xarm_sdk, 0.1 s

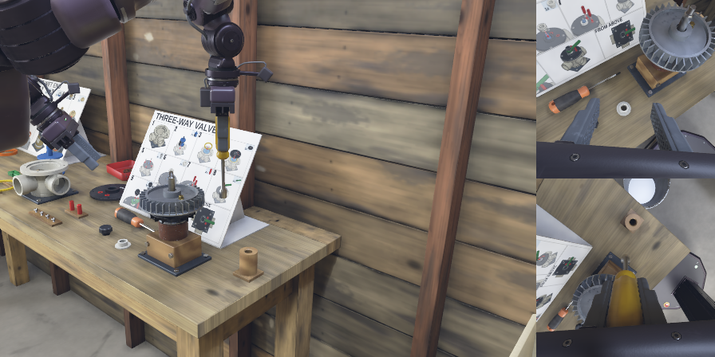R 512 -183 1100, 0 0 -100, -83 -56 0, 26. L 446 135 1025, 44 -47 -77, -73 -68 0, 57. Base. Camera -314 -747 1373, 83 45 -33, 49 -87 3
right.set_servo_cartesian([511.8, -182.9, 1100.3, 179.8, 0.2, -55.8])
right.set_gripper_position(198)
left.set_servo_cartesian([446.4, 134.5, 1025.0, -179.9, -40.0, -47.2])
left.set_gripper_position(444)
base.move(0.0, 0.0, 0.0)

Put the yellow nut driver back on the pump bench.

right.set_servo_cartesian([514.1, -198.4, 1090.6, 180.1, -0.1, -35.8])
right.set_gripper_position(0)
left.set_servo_cartesian([446.4, 134.5, 1025.3, -179.9, -40.1, -47.2])
base.move(-0.1, 0.1, 0.0)
